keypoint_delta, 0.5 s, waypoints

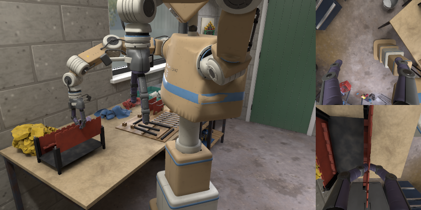R -375 479 1014, 4 100 -4, 83 -6 -55, 0, tips 0 -6 145, 0 6 146. L -46 203 547, 0 100 0, -28 0 96, 126, tips 0 75 146, 0 -74 147. Base. Camera 672, 0 34 94, 100 -1 0

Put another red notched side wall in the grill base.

R500509500499500501499500501t500533473i500451454 L500500501500500499500499499 B500500500
